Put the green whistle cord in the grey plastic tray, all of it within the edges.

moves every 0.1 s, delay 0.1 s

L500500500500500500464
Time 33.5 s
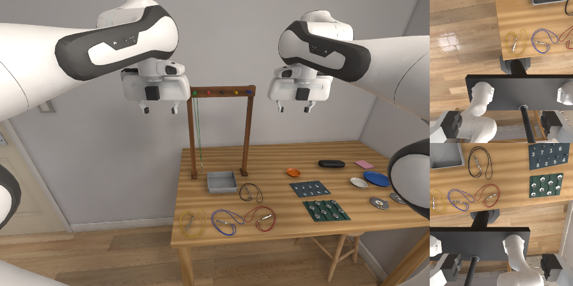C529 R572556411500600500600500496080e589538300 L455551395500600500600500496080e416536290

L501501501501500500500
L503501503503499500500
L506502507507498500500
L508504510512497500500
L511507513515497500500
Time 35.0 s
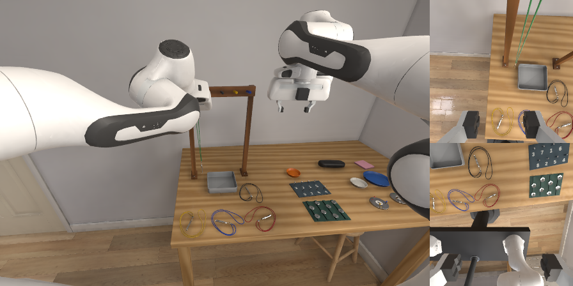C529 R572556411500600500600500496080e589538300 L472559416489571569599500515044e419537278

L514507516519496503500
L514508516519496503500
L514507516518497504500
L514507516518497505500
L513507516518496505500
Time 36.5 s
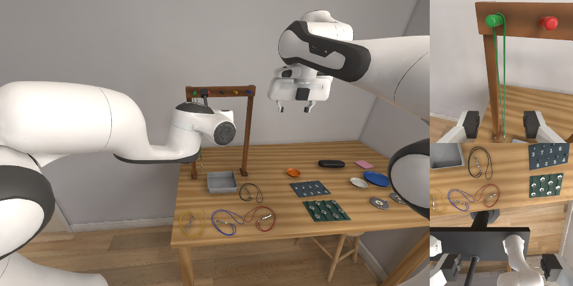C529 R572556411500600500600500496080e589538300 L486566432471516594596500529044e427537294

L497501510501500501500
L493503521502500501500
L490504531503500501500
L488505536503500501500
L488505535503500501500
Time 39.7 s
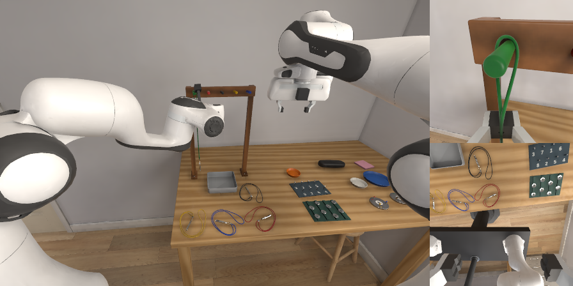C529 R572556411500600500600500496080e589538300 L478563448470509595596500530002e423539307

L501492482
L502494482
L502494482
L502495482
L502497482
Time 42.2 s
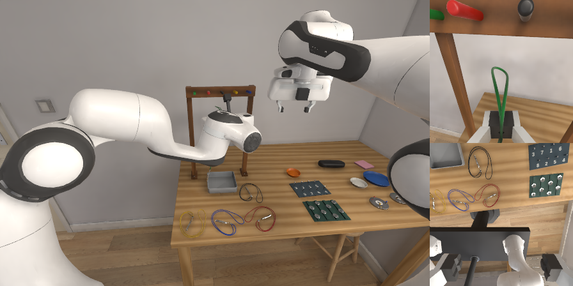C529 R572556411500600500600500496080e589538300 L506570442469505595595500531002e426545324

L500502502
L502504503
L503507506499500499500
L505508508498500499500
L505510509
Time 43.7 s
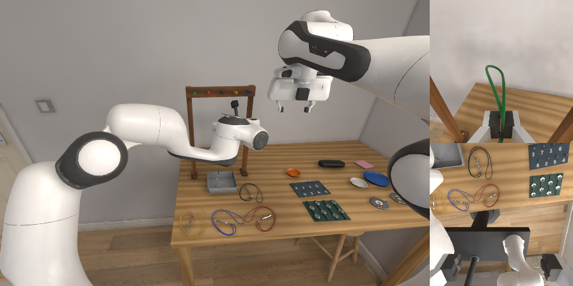C529 R572556411500600500600500496080e589538300 L518583456469515594595500532002e436562344

L519510512497501499500
L513511508496501498500
L507513504494500498500
L501515499493500498500e497505506
L494516496492500497500
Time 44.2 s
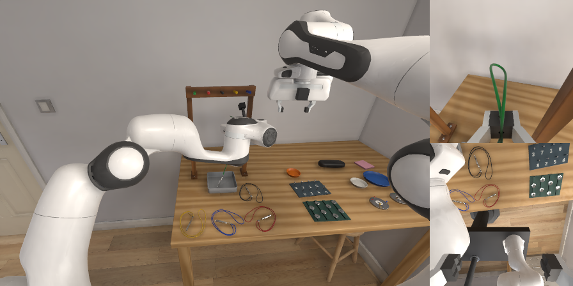C529 R572556411500600500600500496080e589538300 L526590460469525592595500532002e441570348

L490518495491500497500
L489517494491501497500
L487518498490500497500
L483517504490500497500
L480519507490500497500
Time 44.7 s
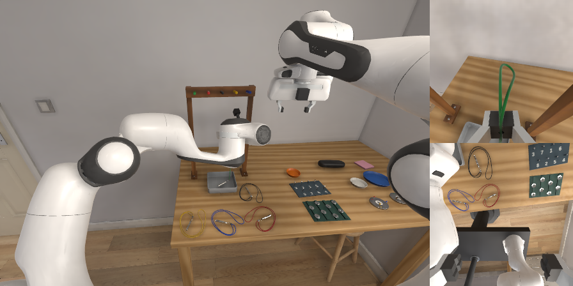C529 R572556411500600500600500496080e589538300 L520599459472541587595500531002e434567349

R500500500 L477519508490500496500
L477519505490500496500
L477520501490500497500
L479519496490500497500e480498503
L480519492490499497500e480498502
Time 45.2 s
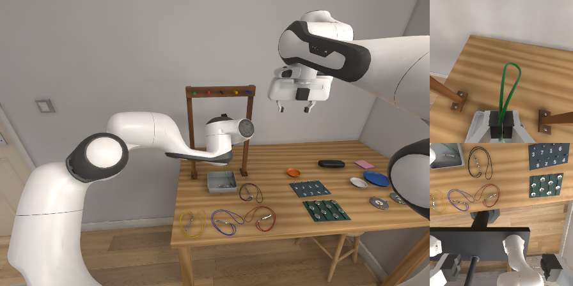C529 R572556411500600500600500496080e589538300 L508610461475558578595500531002e423566351

L483521489490499497500
L486520487490500496500
L489520486489500496500
L490520485489500497500
L494520483489500497500
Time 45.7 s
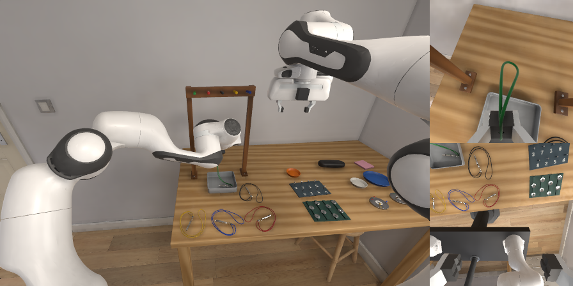C529 R572556411500600500600500496080e589538300 L500621454479573565595499531002e415564350

L497519482490500497500
L502519483490500497500
L506520483490500497500e496508507
L509520484490499497500
L511520486490499497500
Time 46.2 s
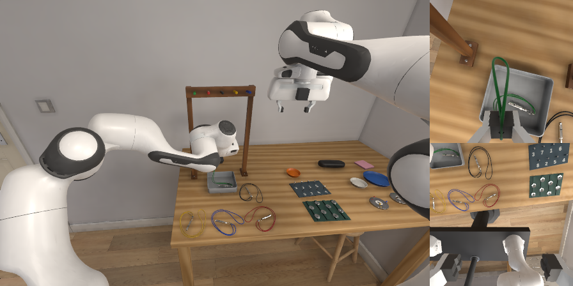C529 R572556411500600500600500496080e589538300 L500632444484585550595500531002e412567352

L515520489489500497500
L516520492490500497500
L517520496490500497500
L519519498490500496500
L518519502491500496500
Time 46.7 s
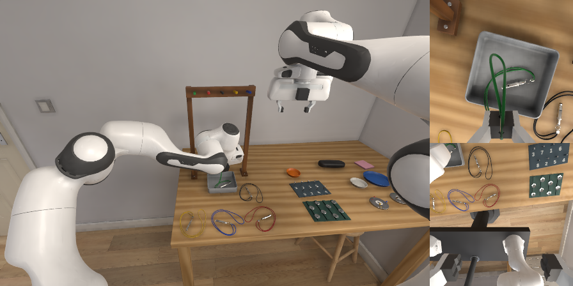C529 R572556411500600500600500496080e589538300 L509643440489594532595500532002e417576358

L516519506491500497500e514526513
L515519510491500497500
L513520512490500497500
L509519514491500496500
L505519516491500496500
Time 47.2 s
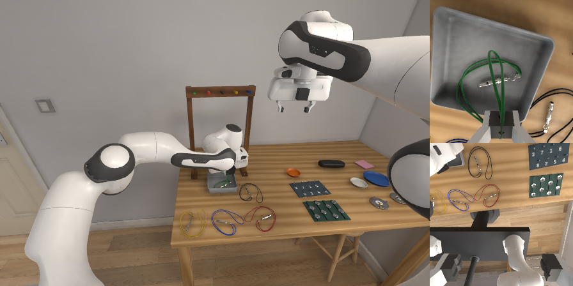C529 R572556411500600500600500496080e589538300 L517654444495599513595500531002e426591364

L500518516492500497500
L498517514494500498500
L495516512496500499500
L493516510498500499500
L492514508
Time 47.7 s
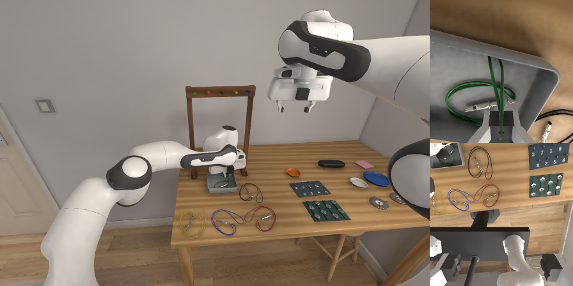C529 R572556411500600500600500496080e589538300 L516663452500600500595500531002e433601366

L492512506
L495508504
L497504502
L498501501
hold
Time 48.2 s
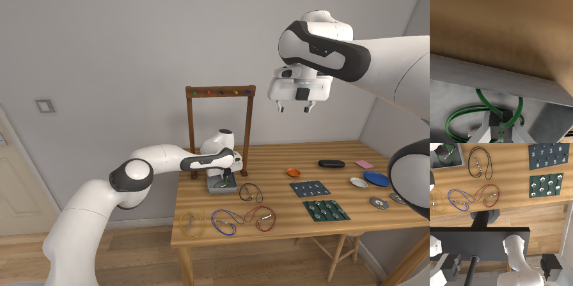C529 R572556411500600500600500496080e589538300 L513668454500600501595500531002e432603366

hold
hold
L500500500500500500540
L500500500500500500540
L500500500500500500540
L500500500500500500540
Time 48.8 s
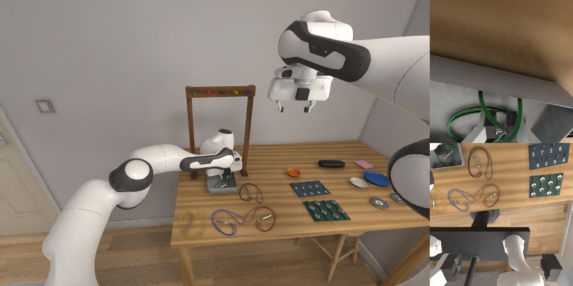C529 R572556411500600500600500496080e589538300 L513668454500600501595500531032e432603366

L500500500500500500529
hold
L500499500
L500495500
L500489500499500501500
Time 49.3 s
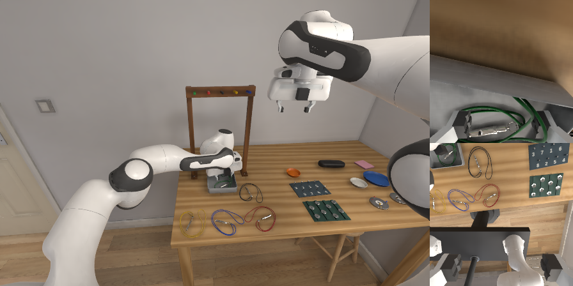C529 R572556411500600500600500496080e589538300 L513667454500600500595500531061e432603366

L500480499
L501471497e498489498
L501463491e492482498
L501459486e489476496
L502454481e488473494
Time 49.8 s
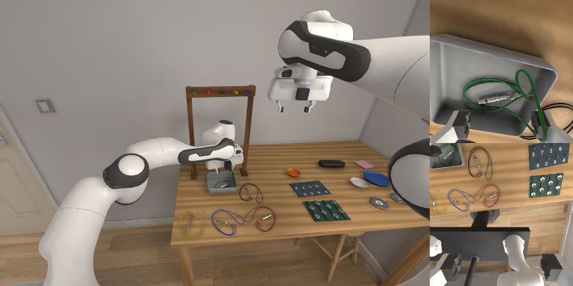C529 R572556411500600500600500496080e589538300 L513651451500600500595500531061e430594365

L501455480e488474493
L501463483e492479494
L501473487
L500487493
hold
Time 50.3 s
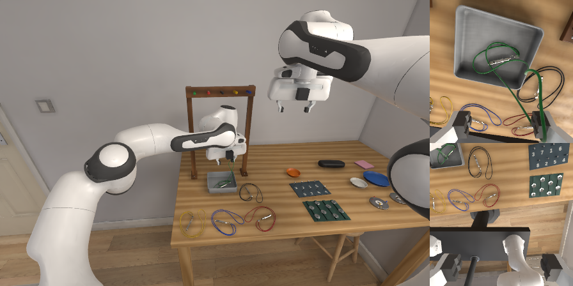C529 R572556411500600500600500496080e589538300 L514633443499600500595500531061e426584362

hold
hold
hold
hold
L501502502500499499460
L501504505501498499460
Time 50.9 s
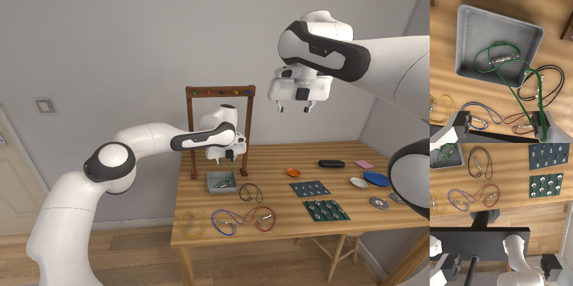C529 R572556411500600500600500496080e589538300 L514633443500600500595501531061e426585362

L500507509500497500460
L501509511500496500460
L502512512500495500467
L501512513500495500500
L498513512500494500500
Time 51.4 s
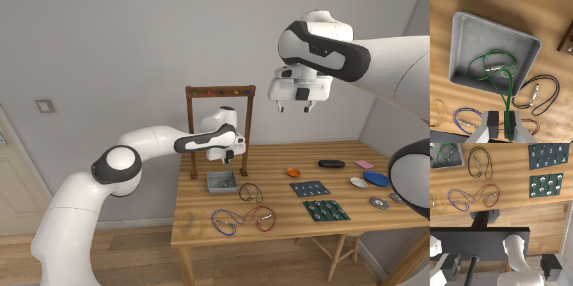C529 R572556411500600500600500496080e589538300 L514638448500600500592500538000e432590363

L495514511501493500500
L491516509501493500500
L488517507500492500500
L485517505500490500500
L484518503500490500500e482503505
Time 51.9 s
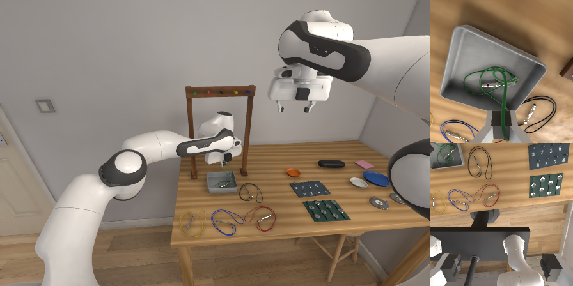C529 R572556411500600500600500496080e589538300 L510647453500600500586500551000e429593364

L484518500500491500500
L485519498500490500500
L487518495500490500500
L489518493500490499500
L491518491500490499500
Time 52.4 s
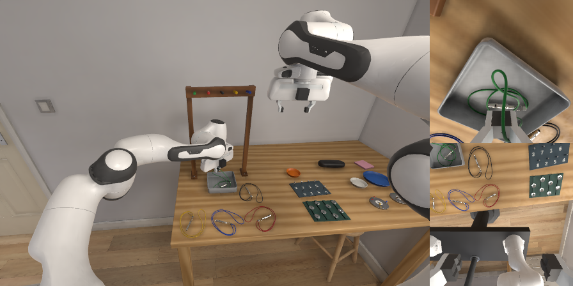C529 R572556411500600500600500496080e589538300 L502657452500600500574500567000e419592366

L493517490500490500500
L496515490500491500500
L497515490499491500500
L498514489499492500500e491502501
L500513489500493500500
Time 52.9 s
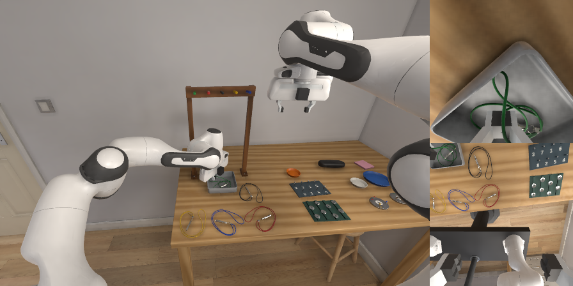C529 R572556411500600500600500496080e589538300 L499666447500600500560500580000e413591366

L500510492500494500500
L500507494500496500500
hold
hold
hold
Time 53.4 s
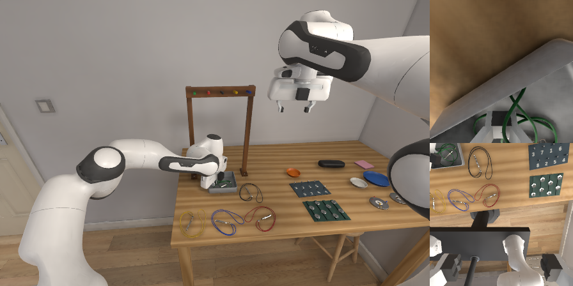C529 R572556411500600500600500496080e589538300 L499670443500600500553500585000e412591366

hold
L505500503499500500540
L509500506499500500540
L512501508500500500540
L510500510501500500540
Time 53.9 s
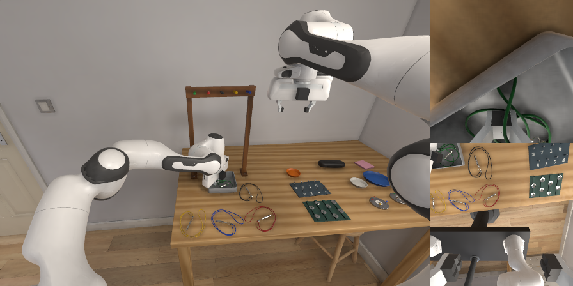C529 R572556411500600500600500496080e589538300 L502670446500600499553500585012e416594366

L507500506500500500536
hold
hold
hold
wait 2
L500499502501504500500
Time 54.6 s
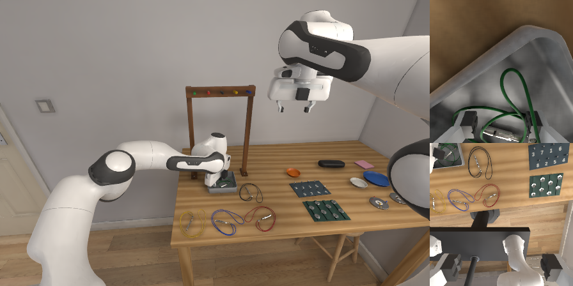C529 R572556411500600500600500496080e589538300 L504670447500600499553500585048e418595366

L500498504501509500500
L500497505500514500500
L500497505500517500500
L500497505500517500500
L500497505500517500500e502506501
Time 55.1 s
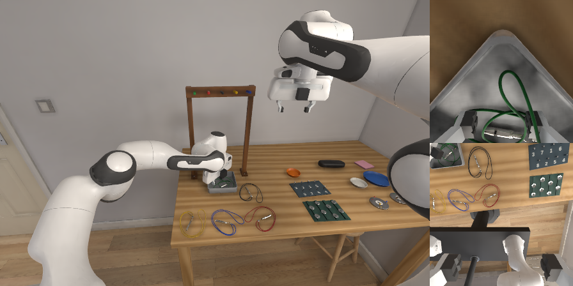C529 R572556411500600500600500496080e589538300 L504669449500600500572500570048e420596367

L500497506500518500500e502506502
L499498506500517501500e503505501
L501498507501517501500
L502500507500518500500
L501500507500517500500
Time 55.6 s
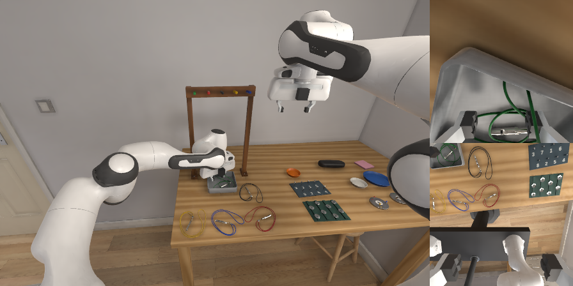C529 R572556411500600500600500496080e589538300 L504667453500600500591500541048e422599367

L501499507500517500500
L502499507501517500500
L501501507501516500500
L501501505500512500500
L501500504500508500500
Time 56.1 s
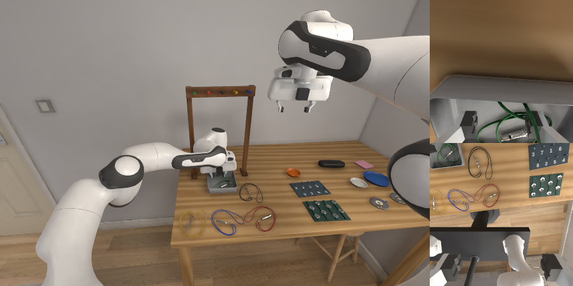C529 R572556411500600500600500496080e589538300 L505667457500600500600500509048e426602367

L500499502
hold
hold
hold
L501499498500500498470
